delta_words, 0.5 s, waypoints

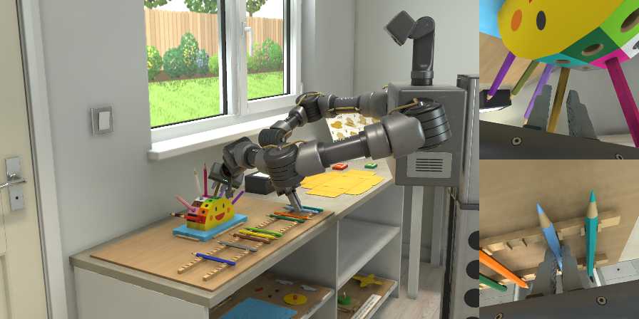R 210 584 1892, 42 87 -27, 55 0 84, 9. L -85 475 1818, -33 60 73, -92 -39 -9, 22. Base. Camera 614, 0 20 98, 100 2 0

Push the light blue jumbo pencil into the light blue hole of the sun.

R left 75 up 82 near 10 tipaway 4 cw 6 tipleft 31 close 9 L right 94 up 5 near 138 tipnear 10 ccw 15 tipright 21
